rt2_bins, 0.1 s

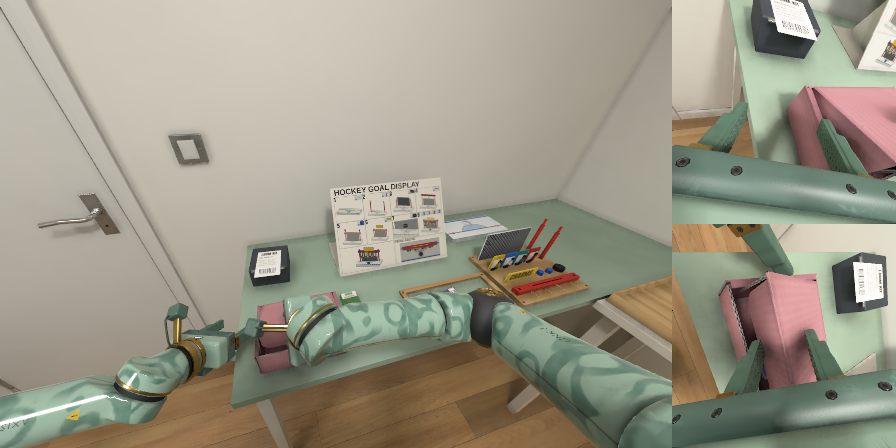R 462 8 112, 57 25 -78, 81 0 59, 47. L 516 136 80, 73 -41 -55, -39 -91 16, 80. Base. Camera 157 -22 578, 81 -20 -55, -24 -97 0

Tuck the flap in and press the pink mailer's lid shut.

0 126 127 127 127 139 128 152 128 132 136 128 128 128 69 128 128 128
